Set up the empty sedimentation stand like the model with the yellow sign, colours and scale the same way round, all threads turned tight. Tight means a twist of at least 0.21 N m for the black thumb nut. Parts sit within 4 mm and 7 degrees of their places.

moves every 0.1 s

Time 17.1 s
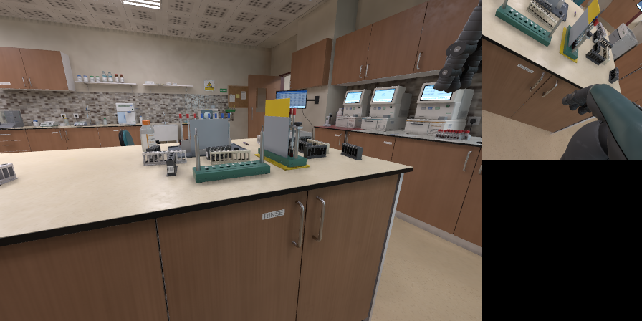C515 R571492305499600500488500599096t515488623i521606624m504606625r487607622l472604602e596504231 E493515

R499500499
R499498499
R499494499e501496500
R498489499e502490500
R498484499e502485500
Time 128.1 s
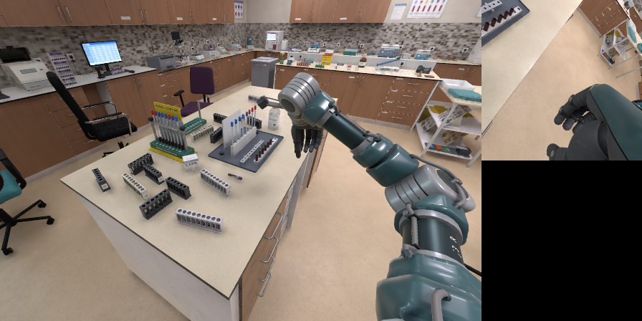C536 R547585381509599488552505585026t515527624i521568625m504568625r488568622l472570609e587568314 E471535

B491487505
B492489504
B493491503
B495492503
B496494502
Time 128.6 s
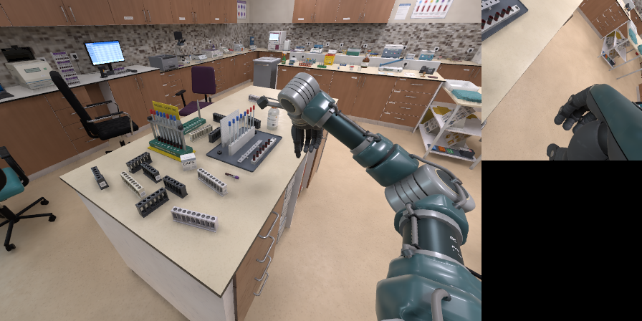C536 R547585381509599488552505585026t515527624i521568625m504568625r488568622l472570609e587568315 E471535

B497496501
hold
B500498501
B501496502
B502491503
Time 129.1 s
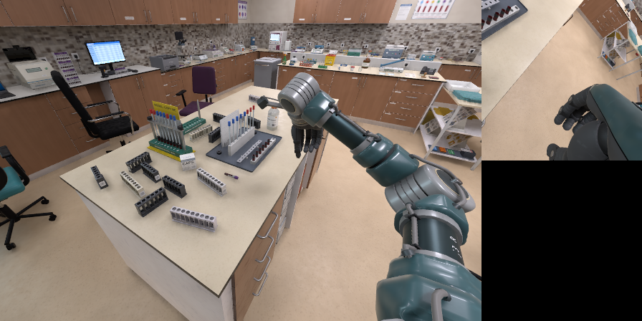C536 R547585381509599488552505585026t515527624i521568625m504568625r488568622l472570609e588568315 E471535

B503487504
B505482505
B506478507
B506474508
B507471509
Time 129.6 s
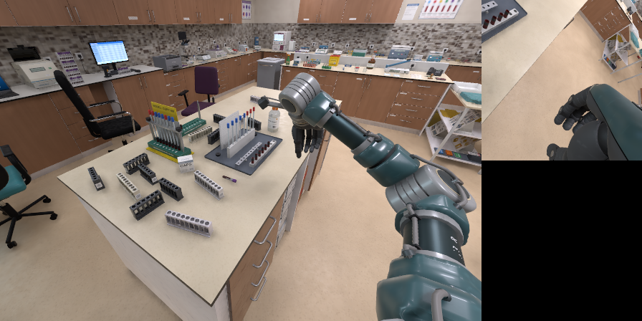C536 R547585381509599488552505585026t515527624i521568625m504568625r488568622l472570609e588568314 E471535

B508467510
B509464512
B509461513
B510459513
B511457513
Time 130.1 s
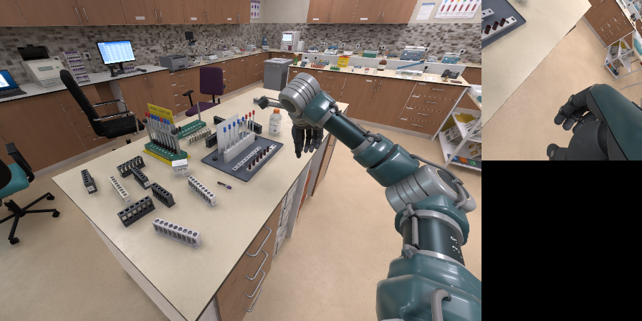C536 R547585381509599488552505585026t515527624i521568625m504568625r488568622l472570609e588568315 E471535

B512455514
B512453515
B512452515
B512452515
B512452515
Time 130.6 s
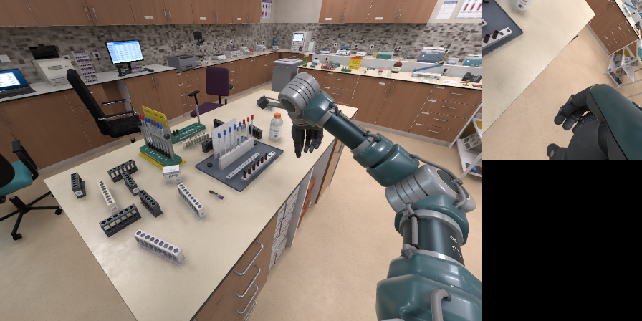C536 R547585381509599488552505585026t515527624i521568625m504568625r488568622l472570609e588568314 E471535

B512452516
B512453515
B512454515
B511455514
B511456514
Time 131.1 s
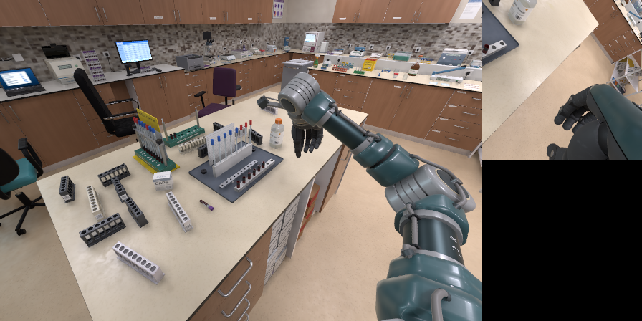C536 R547585381509599488552505585026t515527624i521568625m504568625r488568622l472570609e588568314 E471535

B510458513
B510461512
B509465511
B508468510
B507471509
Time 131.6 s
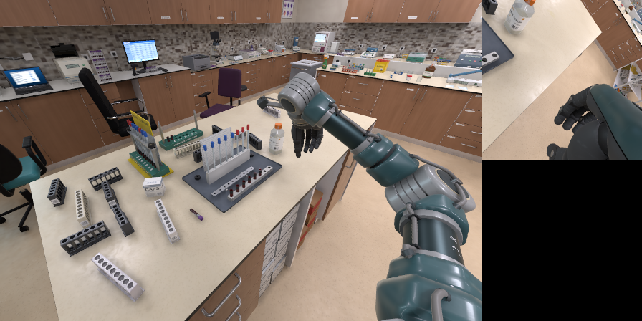C536 R547585381509599488552505585026t515527624i521568625m504568625r488568622l472570609e587568314 E471535

B506474508
B505478507
B504482506
B503487504
B502491503
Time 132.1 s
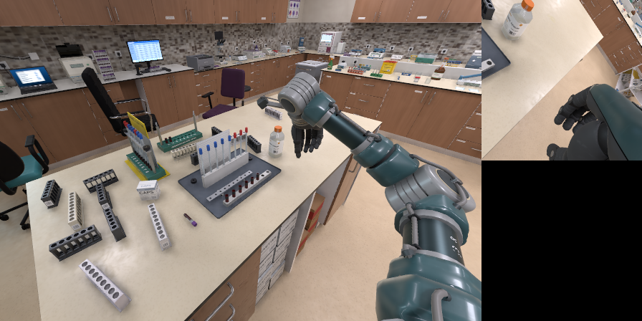C536 R547585380509599488552505585026t515527624i521568625m504568625r488568622l472570609e587568314 E471535

hold
hold
hold
hold
hold
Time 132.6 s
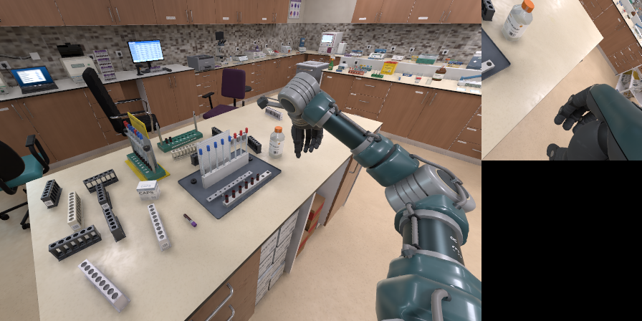C536 R547585381509599488552505585026t515527624i521568625m504568625r488568622l472570609e588568315 E471535

R499501501500499500500
R493507509500495499500
R487514518501490499500
R482525526501486499500
R480533530501484499500
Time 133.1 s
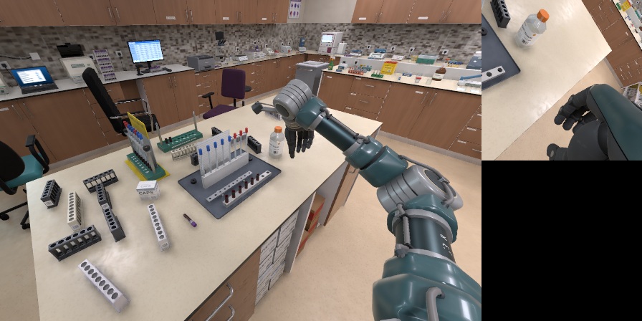C536 R543591388512599490541504591026t515527624i521568625m504568625r488568622l472570609e584571317 E471535

R480538531502484498500
R481539530502484498500
R480540530502484499500
R480540530502484499500
R481539530502484499500
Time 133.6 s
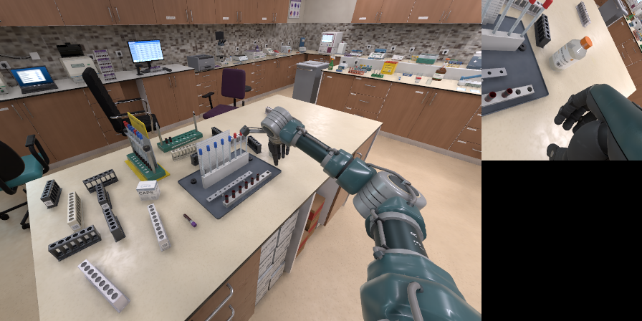C536 R532612406517598496512502599026t515527624i521568625m504568625r488568622l472570609e576578321 E471535

R481540529502483499500
R481540529502484499500e475511509
R481540529502485499500
R482538527502485499500
R484537523502487499500
